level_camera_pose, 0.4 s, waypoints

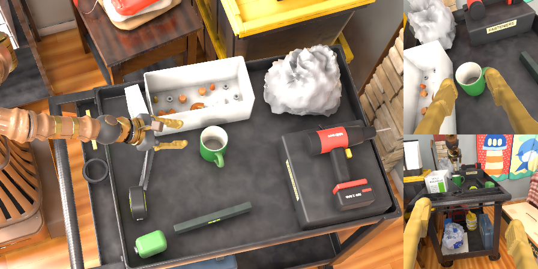R -717 1454 416, 99 7 13, 10 32 -94, 100. L -9 1444 616, 83 52 18, 20 1 -98, 40. Camera 2438, 3 92 39, 100 -4 0
R321864354599507513510532406100 L498861404583552518520501402040

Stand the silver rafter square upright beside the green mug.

R321864354599506513510532406100 L493869410561560552564500424040
